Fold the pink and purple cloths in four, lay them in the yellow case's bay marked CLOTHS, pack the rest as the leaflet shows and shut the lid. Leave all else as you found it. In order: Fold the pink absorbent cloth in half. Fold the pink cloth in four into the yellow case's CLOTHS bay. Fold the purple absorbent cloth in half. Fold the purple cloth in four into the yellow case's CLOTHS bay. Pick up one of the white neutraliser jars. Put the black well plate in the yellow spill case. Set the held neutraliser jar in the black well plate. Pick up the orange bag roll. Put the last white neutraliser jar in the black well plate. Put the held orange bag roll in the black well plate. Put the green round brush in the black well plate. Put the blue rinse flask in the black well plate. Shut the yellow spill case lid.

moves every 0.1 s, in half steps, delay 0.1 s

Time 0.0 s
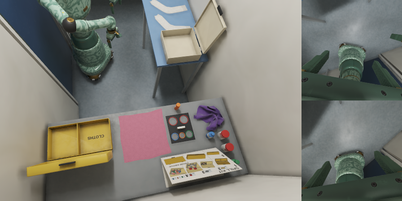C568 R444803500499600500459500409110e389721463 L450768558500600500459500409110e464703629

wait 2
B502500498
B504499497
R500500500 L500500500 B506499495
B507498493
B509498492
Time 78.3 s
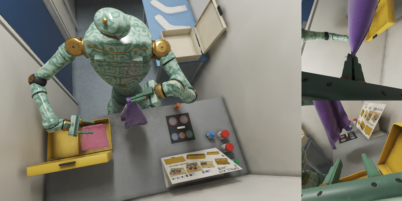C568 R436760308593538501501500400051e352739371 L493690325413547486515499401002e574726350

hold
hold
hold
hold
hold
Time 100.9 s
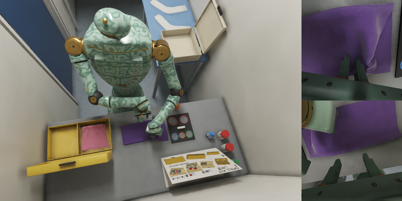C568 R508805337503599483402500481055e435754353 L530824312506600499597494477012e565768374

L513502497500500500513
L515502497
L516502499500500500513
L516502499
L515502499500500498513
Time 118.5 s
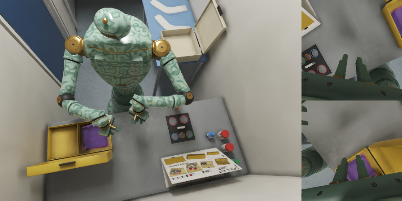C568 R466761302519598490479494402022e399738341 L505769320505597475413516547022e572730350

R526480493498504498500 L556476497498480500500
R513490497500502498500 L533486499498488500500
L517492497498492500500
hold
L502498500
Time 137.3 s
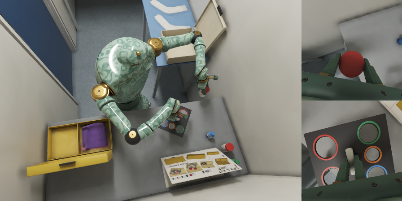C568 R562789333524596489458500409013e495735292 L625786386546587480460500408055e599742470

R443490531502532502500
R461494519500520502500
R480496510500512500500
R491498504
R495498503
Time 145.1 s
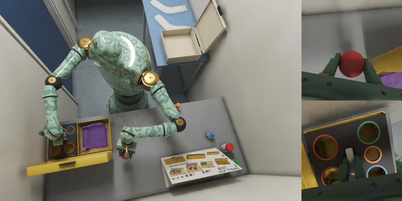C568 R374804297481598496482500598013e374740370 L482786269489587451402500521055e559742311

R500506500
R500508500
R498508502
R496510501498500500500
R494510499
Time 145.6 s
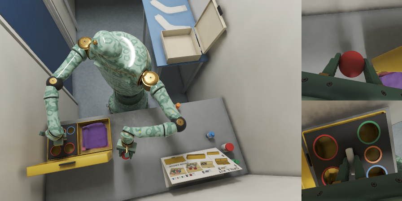C568 R373806297479598497482499598014e376741369 L482786269489587451402500520055e559742311

R498512500
R500512500
R500514500
R500516500496500497500
R500518500
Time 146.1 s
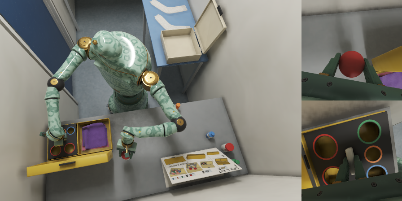C568 R373808297478598498482498598014e377743369 L482786269489587451402500520055e559742311

R500518500494502501500
R500516500493502503500
R500516500493500503500
R500518498493500505500
R500498502500500500500
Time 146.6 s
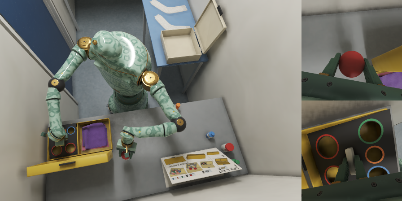C568 R373810297477597499482497598016e377744368 L482786269489587451402500521055e559742311

hold
hold
hold
hold
hold
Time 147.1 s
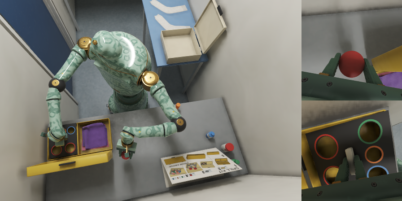C568 R373810297477597500482495598015e378744368 L482786269489587451402500521055e559742311

R500502498
R500500498493500496500
R501498496489500494500
R499496496487500493500
R499498494487500491500
R499498494486500489500
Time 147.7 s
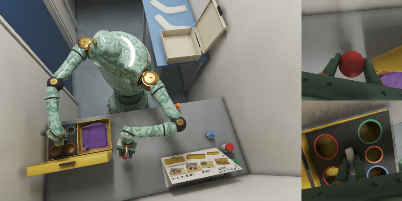C568 R373809297478598497482500598015e376743369 L482786269489587451402500521055e559742311

R501498494486500489500
R499498494486500491500
R499502494487500491500
R499508496
R498512500
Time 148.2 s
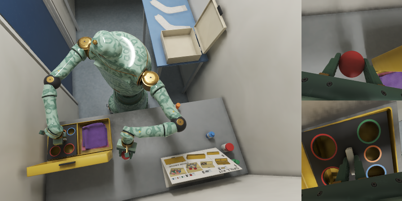C568 R373808296484598489482508598013e371743372 L482786269489587451402500520055e559742311

R500508500498500502500
R500506500
R500508500500502502500
R500510502500500502500
R501514504501500504500
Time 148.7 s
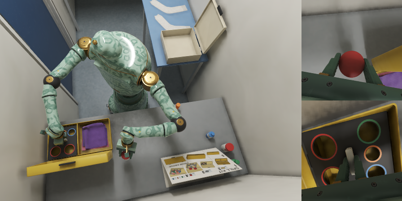C568 R373811295484598486482511598014e369744373 L482786269489587451402500521055e559742311

R501514504503502507500
R500498500500500500500
hold
hold
hold
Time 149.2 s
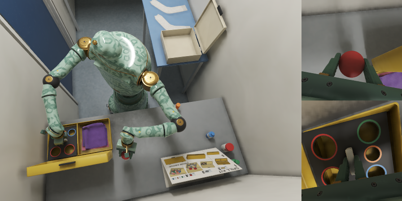C568 R373811295483597484482513598014e368744374 L482786269489587451402500521055e559742311

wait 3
R502500502504500501500
R502502502506500501500
R500506502508500500500
R500508502512500500500
R500512502516500501500
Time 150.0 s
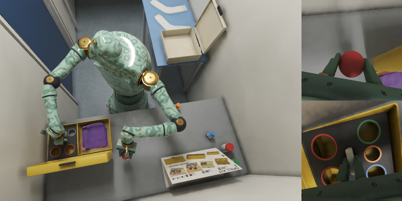C568 R373811295483597486482511598014e370744373 L482786269489587451402500521055e559742311

R499514504518500504500
R499516504516500503500
R501516504516500503500
R501516504
R501518504509500504500
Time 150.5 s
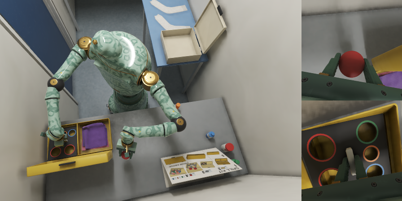C568 R373812295482598494482503598017e376746369 L482786269489587451402500521055e559742311

R501518504
R501518504
hold
R501512504
hold
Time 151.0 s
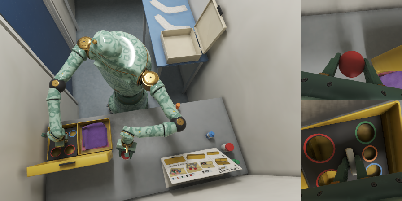C568 R373814295481598494482502598019e377747369 L482786269489587451402500521055e559742311

hold
R501508504
R501504504505500503500
R501498504504500503500
R501494504502498500500
R503490505498498500500
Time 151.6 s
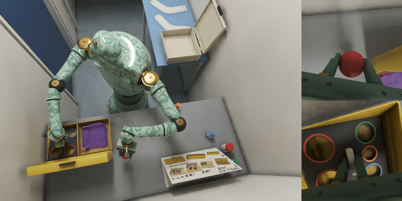C568 R373814295481598494482502598019e376747369 L482786269489587451402500520055e559742311

R504490503498498500500
R502490502498498500500
R501490504496498499500
R500492508498500500500
R500496510500500500500
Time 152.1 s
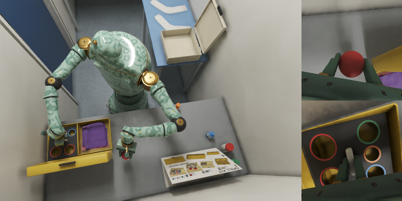C568 R373811295482597488481509598014e371744372 L482786269489587451402500520055e559742311

R500494508500500500500
hold
hold
hold
R500498502
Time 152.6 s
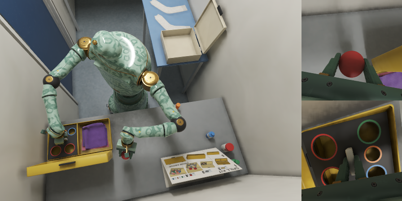C568 R373810296482597487482509598014e369744373 L482786269489587451402500520055e559742311

R500498502498500500500
hold
R499498504
R499500504
R499502504502498502500
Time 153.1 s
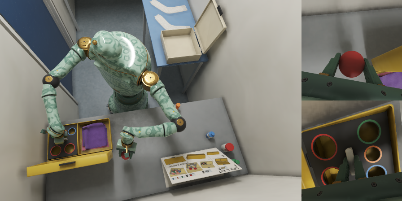C568 R373810297482597487482510598013e368744374 L482786269489587451402500521055e559742311

R500504502
R500506502502500500500
R502508502504500501500
R502508500506500501500
R502508500508500502500
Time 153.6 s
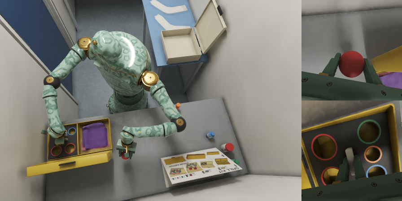C568 R373812297481598489481507598013e370745373 L482786269489587451402500520055e559742311

R502508500508500502500
R500508500506500501500
R500506500504500501500
R500506500502500500500
R500506500502500502500
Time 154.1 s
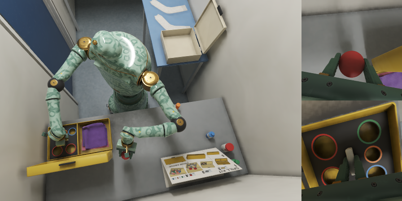C568 R373814297480598496481500598013e375747370 L482786269489587451402500521055e559742311

hold
R500504502
hold
hold
R500498500500500500500
hold
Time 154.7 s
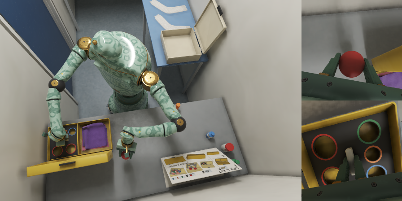C568 R373815296480598496481500598013e376747369 L482786269489587451402500521055e559742311

hold
hold
R502498502500500500517 L496484509
L486470518
R500498502 L470462537500504500500
L454460556500506500500
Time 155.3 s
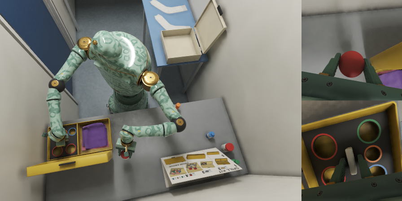C568 R373815296480598497481500598030e376747369 L481784270489587451402500521055e558740310

R500498502 L436468575500508500500
R499492504 L424482584500510500500
R500472508500498500500 L414496582500514500500
R507450518500496500500 L406502573500514500500
R515440538500488498500 L397504555500514500500
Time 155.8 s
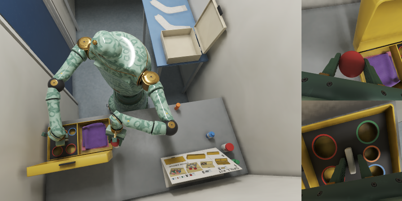C568 R373812297480598497481499598030e375746370 L463778289486587452404500529055e543735304

R524440562505478497500 L390506537500514500500
R533452588509466498500 L382506517500514502500
R540466606511456496500 L380506500500514502500
R542478613511450494500 L381506482500514502500
R544484613511446494500 L383508472500514502500
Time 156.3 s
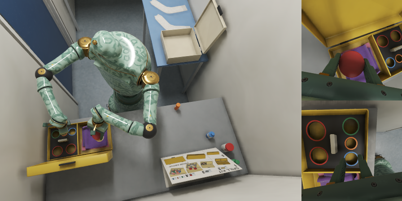C568 R380799315483598496457496590030e359735382 L433780297480587455409500541055e513734300

R543488609511448494500 L385512464500514502500
R539488600509454494500 L386512458498514502500
R531492578507464495500 L392518458498514502500
R523494558507474497500 L396526458498512502500
R515496536505484497500 L414534462498510502500
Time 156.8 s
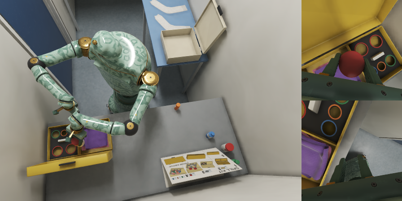C568 R391796341489599496423494564030e348732396 L402783289475587458414500552055e488742306

R508498520502490498500 L435540470500508502500
L461540480
R503498505 L480534488
L493524493
L498514498
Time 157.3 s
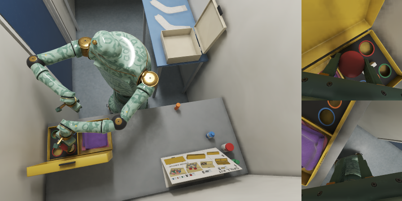C568 R393795347490599497418493556030e347732398 L386794282472587459417500556055e473748314

L502506498
hold
hold
hold
L500500502
L500502500
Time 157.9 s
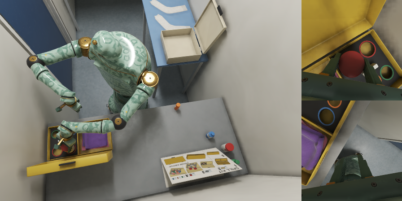C568 R393795347490599497418493557030e347732398 L386796282472587459417500556055e473750314

L500504500
L500506500
L500510502
L500514500
L502518500
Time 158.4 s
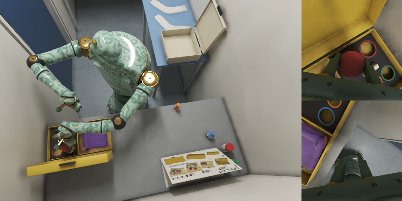C568 R393795347490599497418493557030e347732398 L385798282472587459417500556055e473751315

L502522500
L502524502
L500524502
L500520500
L502514502
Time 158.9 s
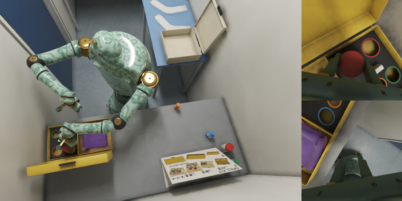C568 R393795347490599497418493557030e347732398 L385804282472587459417500556055e473754316

L502506502
hold
hold
hold
L500498500498500500515
hold
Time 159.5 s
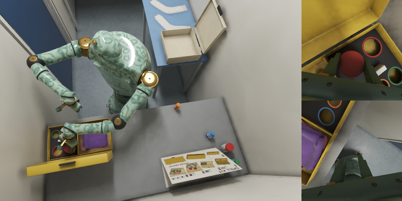C568 R393795347490599497418493557030e347732398 L385807282472587459417500556055e473755316

hold
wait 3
L502496502
L502490502
L506474501
L516456503
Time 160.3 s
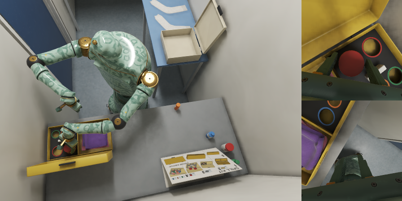C568 R393795347490599497418493557030e347732398 L385806282472587458417500556070e473755316

L535444509e539470469
L558438516
L582442521502498500500
L600452522502496500500
L609464524500496498500
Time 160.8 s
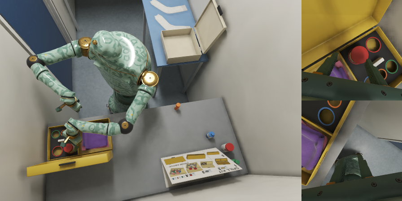C568 R393795347490599497418493557030e347732398 L397792285472586458417500556070e486748307

L613472527500496498500
L614474529502496498500
L616474530502496498500
L619476528502496498500
L617476528500496498500
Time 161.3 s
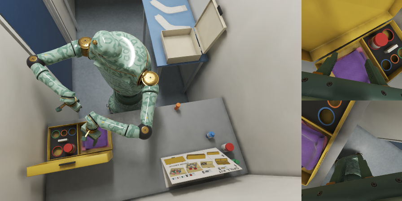C568 R393795347490599497418493557030e346732398 L427784291473586457415499553070e513742300

L611476529500496498500
L601478527503496496500
R500500500 L585482521503496496500
L566486516500496498500
L543490511
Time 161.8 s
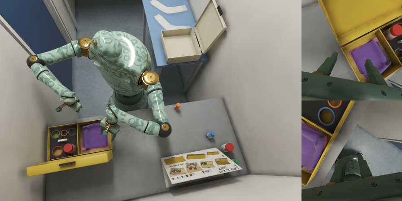C568 R393795347490599497418493557030e347732398 L455778298475586457414500550070e539737302

L525496507
L512498502
hold
hold
hold
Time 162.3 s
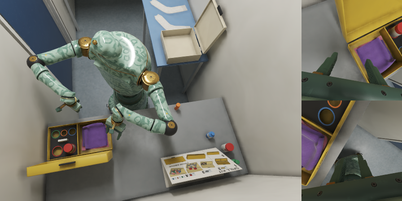C568 R393795347490599497418493557030e347732398 L461776299475586456413500550070e545736304

B500500501
B500499506
B500499513
L502498502 B500498520
B499497527
B499497534
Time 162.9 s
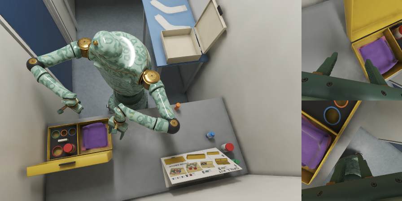C568 R396795343490599497415493553030e347732393 L467776299478587455411500546070e549736307

B500497539
B500496545
B499495552
B499494557
B499494562
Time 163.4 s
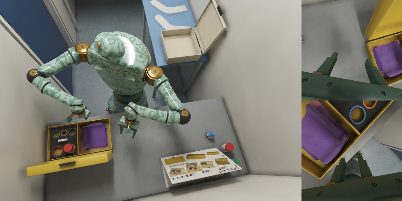C568 R409795332491599495408493538030e352732375 L486776301485587452405501530070e565736321

B499493567
B499493571
B500493573
B500493577
B499492580
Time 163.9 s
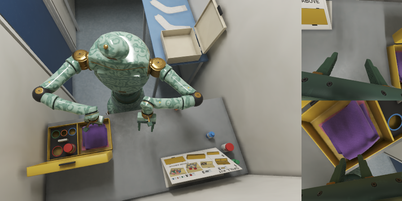C568 R433795320492599493401493513030e367732347 L516776310498587450400500504070e586736349

B499492581
L500498502 B499492583
B499492584
B499492585
B499492584
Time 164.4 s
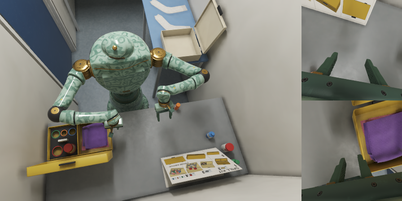C568 R461795314494599491401493485030e393732319 L544776327512587451403500476070e601736388

B499492583
B500492582
B500492581
B499492578
B499493576
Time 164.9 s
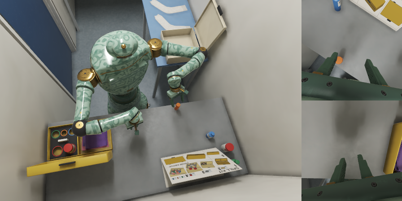C568 R496795318498599490412493452030e427732301 L570776358528587458417500445070e603736431

R498498502500500500500 B499493573
B499494569
B499494564
B500494559
B500494554
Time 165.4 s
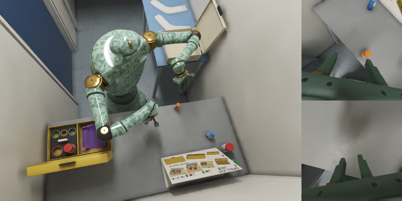C568 R521795329500599490428493431030e459732294 L581776386538587467434500425070e594736466

B499495547
B499496541
B500497536
B500498530
B500498523
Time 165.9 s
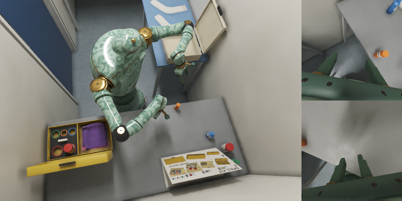C568 R534795338502599490440493420030e480732294 L584776405543586473447500415070e584736487

B500498516
B500499509
hold
hold
hold
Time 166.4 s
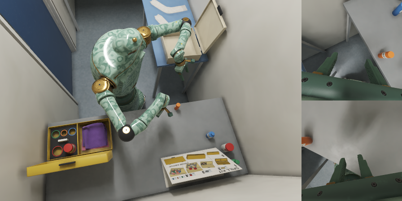C568 R538795341502599490443493418030e486732295 L585776410544587475450500413070e580736493

R513498509502492500500
R531498519502480502513
R556496534503466505500
R576494546505456505512
R587494552505448503500
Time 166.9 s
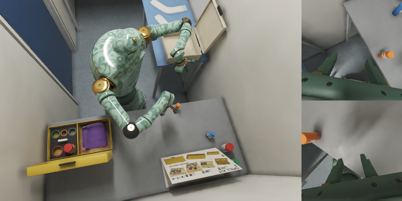C568 R546795346501600492460494409055e492733299 L585776410544587475450501413070e580736493

R591494553505444503500
R588496551505446503500
R580496547506452501500
R564496537504460499500
R545496528504470499500
